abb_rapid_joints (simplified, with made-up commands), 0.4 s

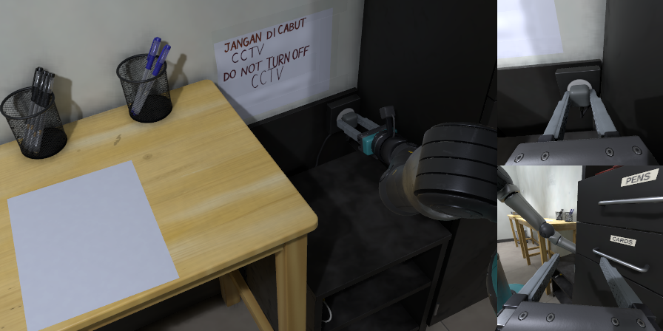R joints 23 36 -12 81 -56 88 -79, 402 -120 307, -2 100 -7, 100 1 -4, 80. L joints 33 15 -24 34 -70 -43 -66, 584 409 93, 69 68 -24, 70 -71 1, 35. Torso joints 11. Camera -511 228 994, 67 28 -69, 33 -94 -6
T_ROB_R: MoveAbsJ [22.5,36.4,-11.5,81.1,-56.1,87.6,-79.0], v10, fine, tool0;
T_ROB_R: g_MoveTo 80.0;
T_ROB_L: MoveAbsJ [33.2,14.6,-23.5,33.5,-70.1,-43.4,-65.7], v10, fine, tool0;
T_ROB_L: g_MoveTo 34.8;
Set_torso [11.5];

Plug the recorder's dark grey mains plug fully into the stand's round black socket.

T_ROB_R: MoveAbsJ [22.7,36.3,-11.7,80.9,-56.2,87.7,-79.0], v10, fine, tool0;
T_ROB_L: MoveAbsJ [37.4,14.1,-25.2,25.7,-72.4,-40.9,-60.9], v80, fine, tool0;
T_ROB_L: g_MoveTo 0.0;
